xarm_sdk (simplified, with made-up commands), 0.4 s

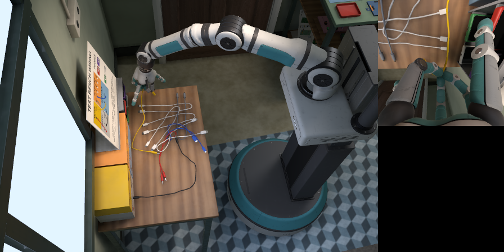R 737 -270 919, 15 0 -99, 65 -75 9, 0, tips 0 -6 134, 100 -32 140, 6 6 134, -5 7 134, -100 -32 140. Base. Camera 628 781 2360, -5 -49 -87, -99 11 0
arm.set_servo_cartesian([737.2, -270.4, 918.5, 174.5, -6.3, 41.5])
arm.set_gripper_position(0)
arm.move_thumb(0.0, -6.1, 133.5)
arm.move_index(99.9, -32.4, 140.0)
arm.move_middle(5.8, 6.0, 134.0)
arm.move_ring(-5.4, 7.4, 134.3)
arm.move_little(-99.8, -31.9, 140.2)
base.move(0.0, 0.0, 0.0)

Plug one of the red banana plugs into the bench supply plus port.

arm.set_servo_cartesian([703.3, -296.4, 868.7, 178.5, -2.7, 21.9])
arm.move_thumb(0.0, 8.2, 120.7)
arm.move_index(100.5, -33.0, 139.7)
arm.move_middle(-3.4, -5.1, 121.9)
arm.move_ring(3.6, -4.9, 121.7)
arm.move_little(-99.9, -32.0, 140.4)
base.move(0.1, 0.0, 0.0)
